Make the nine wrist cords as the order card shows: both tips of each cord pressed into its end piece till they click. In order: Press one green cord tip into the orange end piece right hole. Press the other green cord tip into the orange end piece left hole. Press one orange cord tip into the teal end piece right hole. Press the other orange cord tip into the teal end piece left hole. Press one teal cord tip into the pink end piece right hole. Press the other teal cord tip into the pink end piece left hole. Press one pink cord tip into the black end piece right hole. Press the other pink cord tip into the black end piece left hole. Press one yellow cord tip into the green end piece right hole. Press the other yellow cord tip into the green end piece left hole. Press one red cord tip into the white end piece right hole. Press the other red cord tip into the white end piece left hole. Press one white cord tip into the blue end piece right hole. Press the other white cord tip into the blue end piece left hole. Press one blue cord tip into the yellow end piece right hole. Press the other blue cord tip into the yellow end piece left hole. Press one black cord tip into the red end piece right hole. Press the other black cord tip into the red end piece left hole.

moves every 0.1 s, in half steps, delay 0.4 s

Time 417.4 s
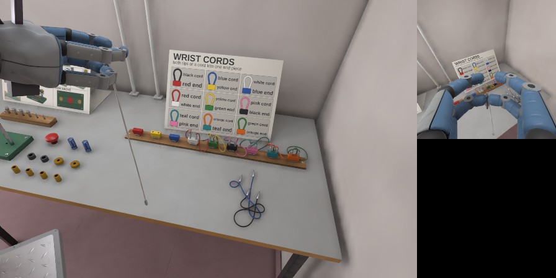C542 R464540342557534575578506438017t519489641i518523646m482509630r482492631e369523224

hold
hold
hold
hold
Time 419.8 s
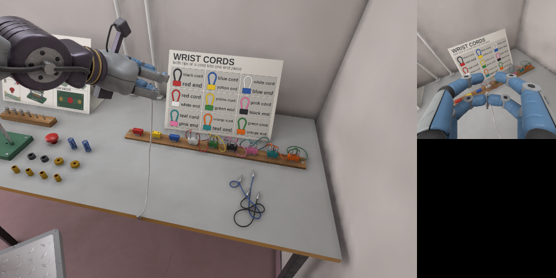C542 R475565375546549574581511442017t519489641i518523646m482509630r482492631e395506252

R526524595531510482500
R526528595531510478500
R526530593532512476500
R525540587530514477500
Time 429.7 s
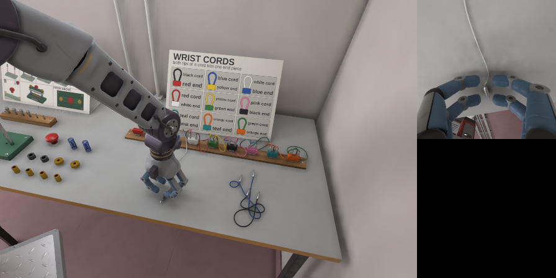C542 R476650358498600495592500460018t519483631i518517630m482517630r482482631e439516311

hold
hold
Rt500500502i500501502
hold
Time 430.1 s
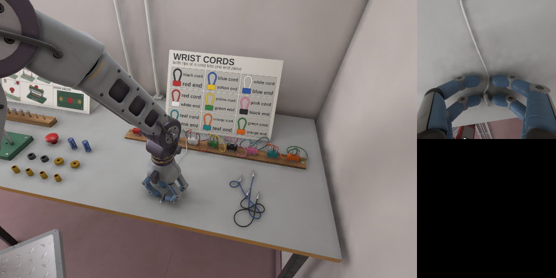C542 R476655358498600495592500460017t519483630i518517630m482517630r482482631e442518315

Ri500500502m500499501r500502500
R500508498t500503501i500496501m500496500r500505499
Rt500504501
Rm500495500r500505500
Rt500502501i500497501m500495500r500505500
Rt500502501i500497501m500495500r500505500
Ri500497501m500495500r500505500
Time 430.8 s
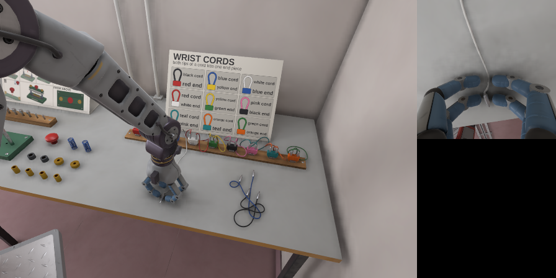C542 R476655358498600496592500460016t519484630i518516629m482517631r482484631e442518315

Rt500502502i500497502m500499500r500501500
Rt500503502i500497502
Ri500497502m500501500r500499500
Rt500503501i500496501
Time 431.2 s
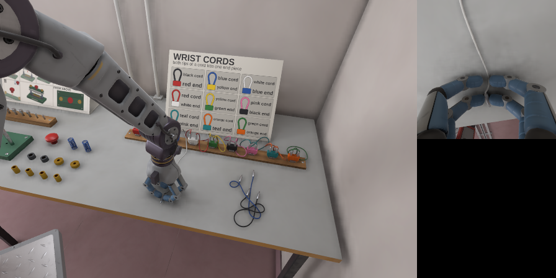C542 R476655358498600496592500460008t519488629i518512629m482511631r482490631e442518315

Rt500503501i500496501
Rt500503501i500496501
Rt500503501
Rt500503501i500496501
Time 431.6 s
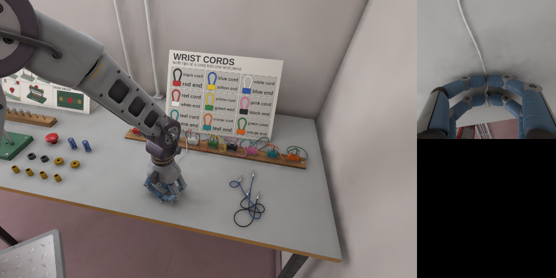C542 R476655358498600496592500460001t519491629i518508629m482511631r482490631e442518315

Rt500499500i500499500m500497499r500503499
Rt500502499i500495498m500494497r500506497
Rt500503498i500494497m500493496r500508496
Rt500503499i500495498m500495497r500505497
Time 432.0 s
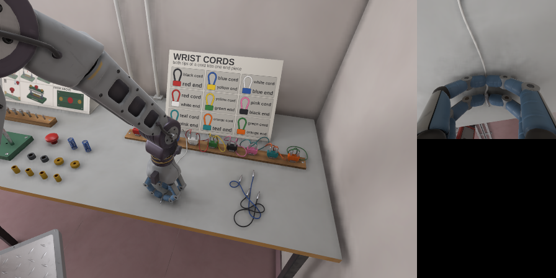C542 R476655358498600496592500460000t519493630i518506630m482511631r482489631e442518314

Rm500494497r500506497
Rt500503499i500494498
hold
hold
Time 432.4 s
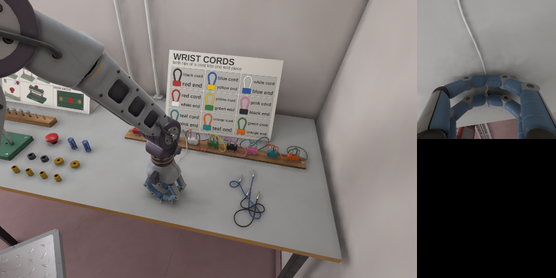C542 R476655358498600496592500460000t519493629i518506629m482510630r482491630e442518314

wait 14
R498504500
R498500500
R500494500
R500490498
R500490500t500504498
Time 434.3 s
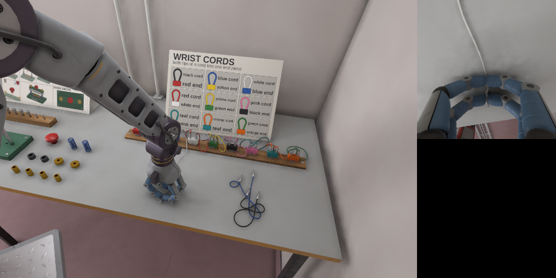C542 R476655358498600496592500460000t519493629i518506629m482510630r482491630e442518315

hold
hold
hold
R500492500t500509494i500487491m500486492r500513492
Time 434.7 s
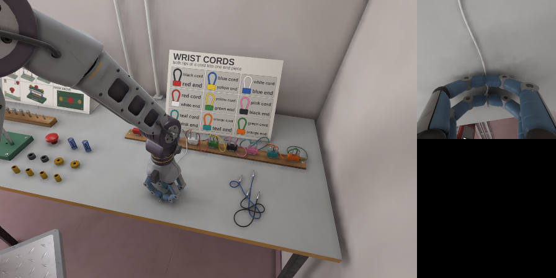C542 R476654358498600495592500460000t519493630i518506630m482510630r482491630e442518314

R500482500t500515488i500478482m500477483r500523483
R500474500t500518487i500475479m500474480r500526480
R500472500t500518486i500474478m500474479r500527479
R500468500t500518485m500473479r500527478
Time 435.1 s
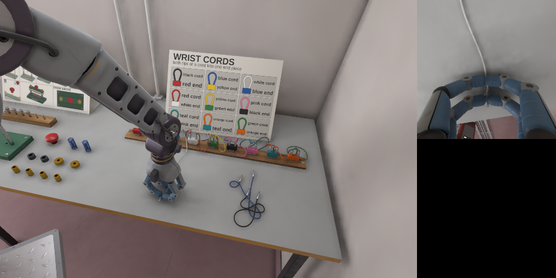C542 R476653358498600495592500460000t519493630i518506630m482510630r482491630e441517314

R500466500t500519485i500473477m500472478r500528477
R500466500t500519484i500472476m500472477
R500466500i500472475m500471477r500529476
R500466500t500520483i500471474m500471476r500530475
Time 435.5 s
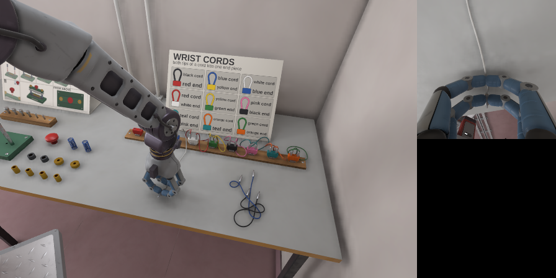C542 R476648358498600495592500460000t519494630i518505630m482509630r482492630e439516311

R500466500
R500468500
R500468500m500470475
R502470502r500530474
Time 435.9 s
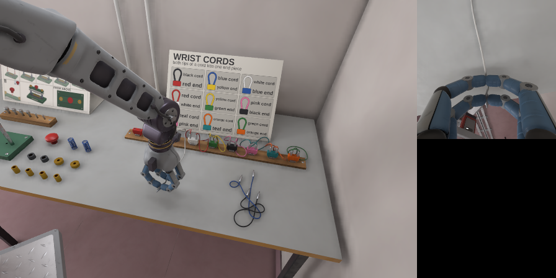C542 R476641358498600495592500460000t519494631i518505630m482509630r482491630e436513307

R500472500
R500478500
R500478500
R502484502
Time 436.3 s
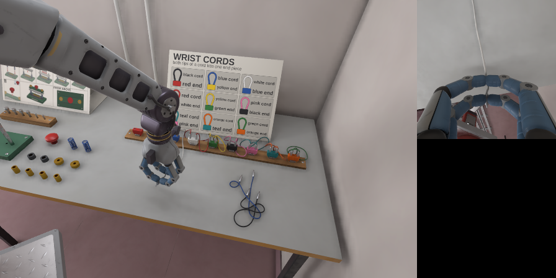C542 R476634358498600495592500460000t519494631i518505630m482509630r482492631e434511304

R500488500
hold
R500498500
hold
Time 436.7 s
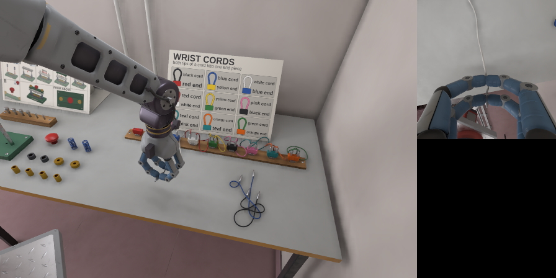C542 R476629358498600495592500460000t519494631i518505630m482509630r482491631e432510302

hold
hold
Rt500508507i500502505
Rt500496509i500508507
Ri500508506
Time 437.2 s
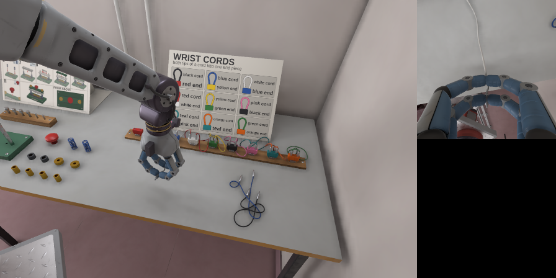C542 R476628358498600495592500460000t519494631i518505630m482509630r482491631e431510301

Rt500492504i500508505
Ri500507505
Ri500505504
Ri500505504
hold
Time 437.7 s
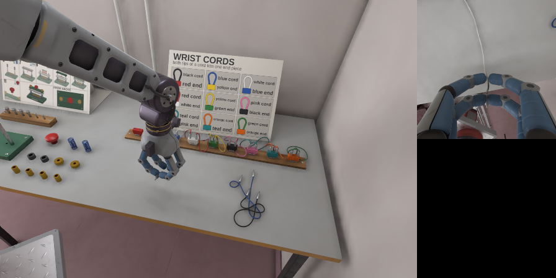C542 R476628358498600495592500460004t519492639i518512637m482509630r482491631e431510301

hold
hold
hold
R500484498509502494500
R498464500522506488500
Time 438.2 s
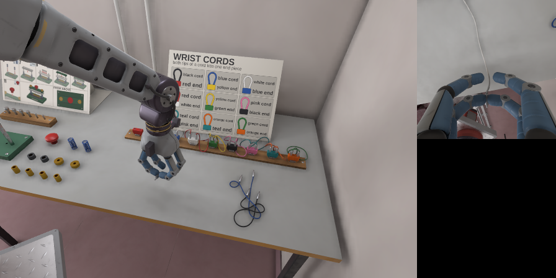C542 R476628358498600495592500460015t519489641i518520644m482509630r482491631e431510301

R498430513544510474500
R499412531563512465500
R499406555571512462500
R503418577567510466500
R506428592560512473500
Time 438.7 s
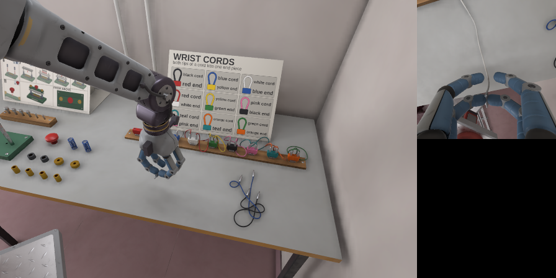C542 R476625358502600502591499458015t519489641i518520644m482509630r482491631e428508296

R508432596557512478500
R507440600554506472500
R507442602553500465500
R504446607553504469500
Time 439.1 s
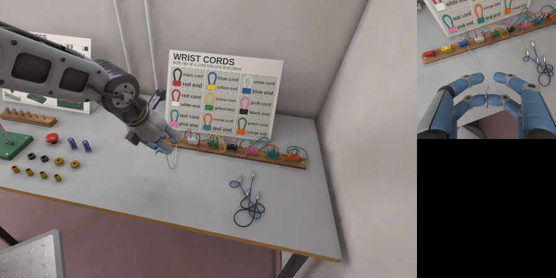C542 R477607370526586543587498450015t519489641i518520644m482509630r482491630e413503278

R505448611555510476500
R509456614554512481500
R514466615551512479500
R514494615545512478500
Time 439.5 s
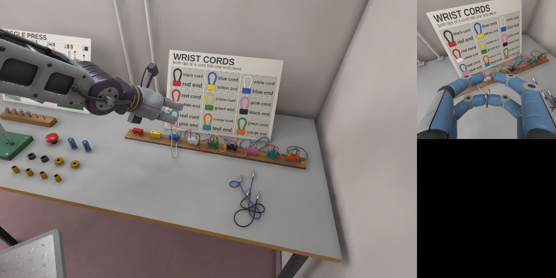C542 R479594390543558569585501447015t519489641i518520644m482509630r482491630e413503279

R512526607541512479500
R505572578531514480500
R495606543523516480500
R486626515515516481500
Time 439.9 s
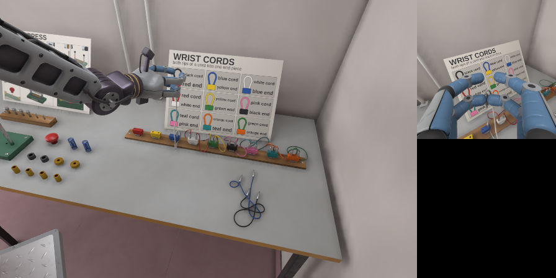C542 R481583412555524580581509442015t519489641i518520644m482509630r482491630e419506296

R483630497509512482500
R480624479498508488500
R476614468489504494500
R477588459484502499500
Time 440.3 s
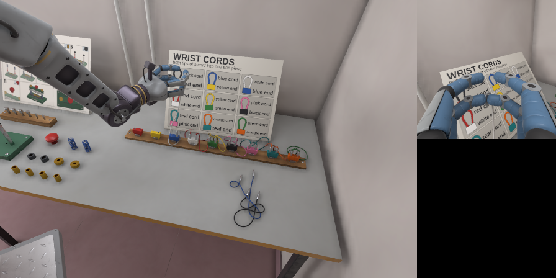C542 R483593428564498577576512437015t519489641i518520644m482508630r482492630e426519325

R479568459484500503500
R484540468488498502500
R490526479492498501500
R496512490
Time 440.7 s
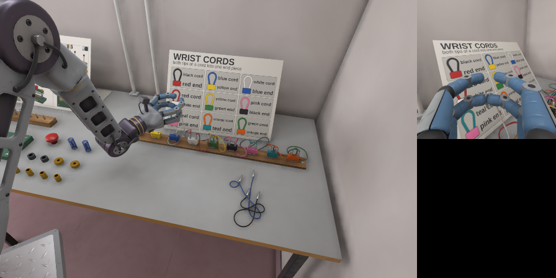C542 R479617425568492573573505432015t519489641i518520644m482509630r482492630e428535345

R497504496498500502500
hold
hold
hold
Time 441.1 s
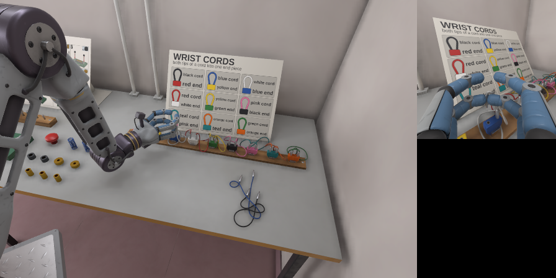C542 R476628418568499574574500432015t519489641i518520644m482509630r482492630e428537347

hold
hold
R500512498
R499524496500502498500
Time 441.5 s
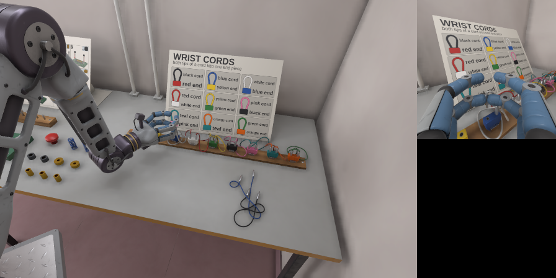C542 R475628417568500574574500432015t519489641i518520644m482509630r482491631e427537347

R499528496
R498522498
R500518500
R500518502
R500516500
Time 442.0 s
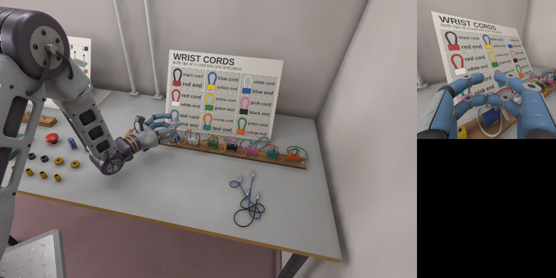C542 R475631417568500573573500432015t519489641i518520644m482509630r482491631e428539349

R500514500
hold
hold
hold
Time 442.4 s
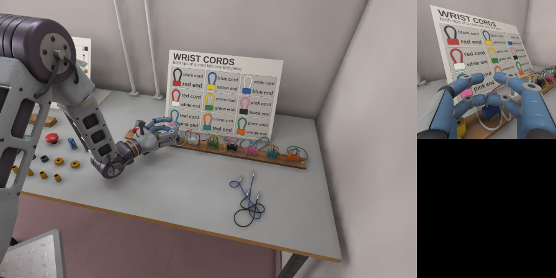C542 R475635417568500573573500432015t519489641i518520644m482509630r482491631e428542352

R500512500
R500518500
R500520500
R502520500
hold
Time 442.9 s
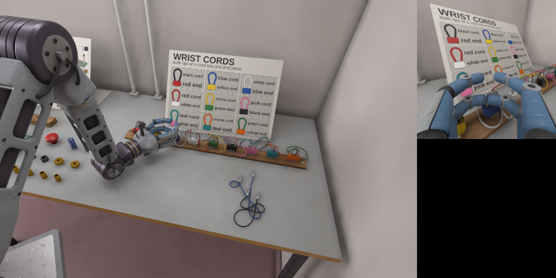C542 R475636417568500573573500432015t519489641i518520644m482509630r482491631e428544353

hold
R500506500t500500493i500494493m500484489r500517488
R500500500t500496490i500494487m500508500r500492500
Rt500493491i500498488m500512500r500488500
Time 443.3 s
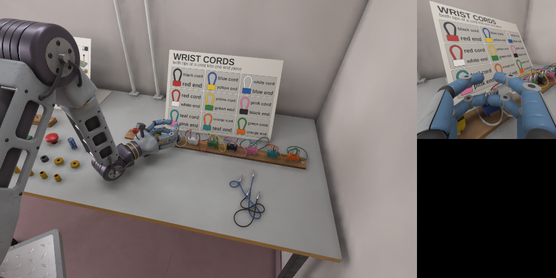C542 R475637417568499573573500432015t519489641i518520644m482509630r482491631e429545354

Rm500513500r500487500
Rm500508501r500492501
R500498498m500501500r500499500
Rm500497500r500502500
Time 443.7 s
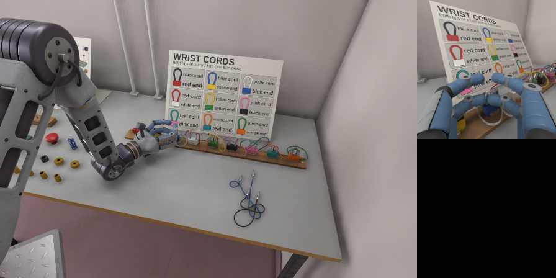C542 R475637417568500573573500432010t519489635i518515638m482509630r482491630e428545354

R495496495r500503500
R487496486
R480492479
R478490477498498500500
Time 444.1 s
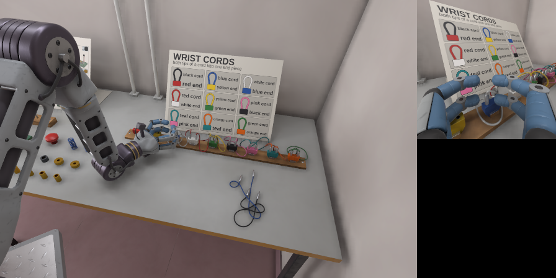C542 R475637417568500573573500432018t519482631i518517631m482520630r482480631e428545354

R482486477496498501500
R491476473489498498500
R503462471481498493500
R520456476463498484500
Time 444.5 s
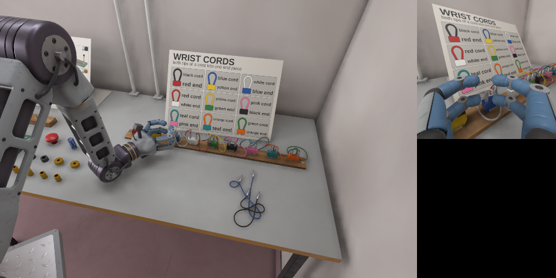C542 R473636414568500573573500432019t519482631i518517631m482517630r482483631e427543353

R533456482447496477500
R543456489438492472500
R547458488438488472500
R549460490438484472500
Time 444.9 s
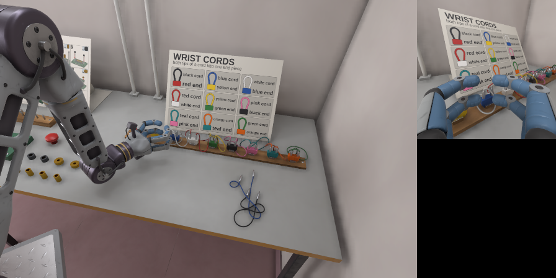C542 R471632409567504574574493433019t519482631i518517631m482517630r482483631e426536347

R551464489438480470500
R551468489438476470500
R553474487440474470500
R554476485440472470500
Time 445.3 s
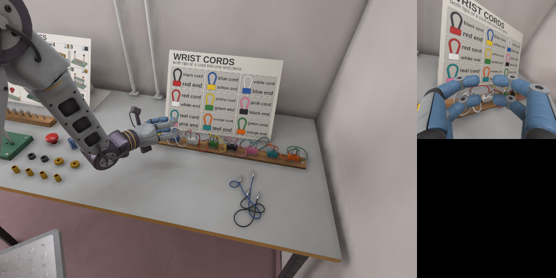C542 R479623406566520572572456447019t519482631i518517631m482517630r482483631e427522329

R558482482438468470500
R557488480438466472500
R557492480438462472500
R554496481438456470500
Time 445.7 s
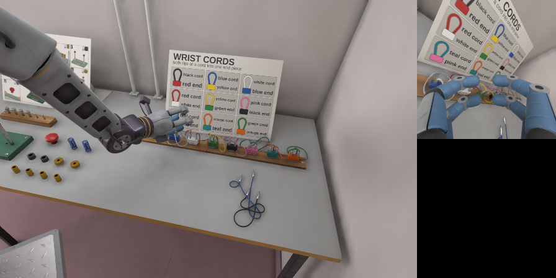C542 R489617404561537570564425483019t519482631i518517631m482517630r482483631e429514314

R550498481438450468500
R544502482448458479500
R538502487465472496500
R536502488475486508500
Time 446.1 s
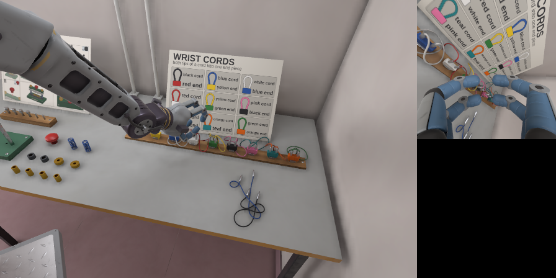C542 R500615400555554564546417531019t519482631i518517631m482517630r482483631e431511307

R536504486475486508500
R538506483469470495500
R540506483460452480500
R544506482457440477500
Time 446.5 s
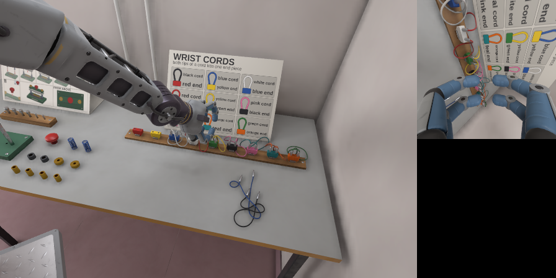C542 R509615396547568556520430568019t519482631i518517631m482517630r482483631e435512305

R549508479455436483500
R555510478452434490500
R557508478452432492500
R557510478455430496500
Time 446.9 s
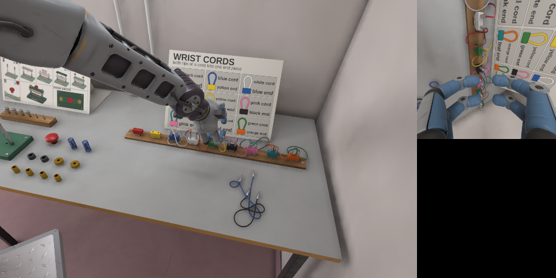C542 R516617393539578548503447584019t519482631i518517631m482517630r482483631e440514305

R557512478457428499500
R557512478460426503500
R555512478464426504500
R553512479468428505500
